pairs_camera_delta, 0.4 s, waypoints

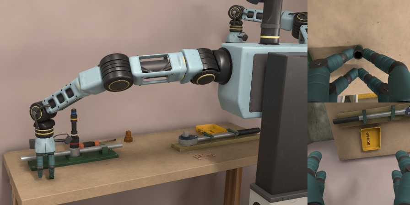R 376 -197 1794, -3 97 22, -93 5 -36, 112, tips 19 -66 131, 19 66 131, -19 66 131, -19 -66 131. L -372 241 1310, -3 97 23, 32 23 -92, 8, tips 19 11 130, 19 -13 131, -19 -6 130, -19 3 130. Base. Camera 568, 3 -97 -23

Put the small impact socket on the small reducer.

R: position x=+0 y=+0 z=+0 ring ring_x=+0 ring_y=+0 ring_z=+0 | L: position x=+20 y=-155 z=+23 rotation rx=+0.5 ry=+2.4 rz=+0.9 grip=-8 thumb thumb_x=+0 thumb_y=-21 thumb_z=-11 index index_x=+0 index_y=+33 index_z=-21 middle middle_x=+0 middle_y=+30 middle_z=-21 ring ring_x=+0 ring_y=-30 ring_z=-22 | base forward=+0 left=+0 turn_left=+0.0
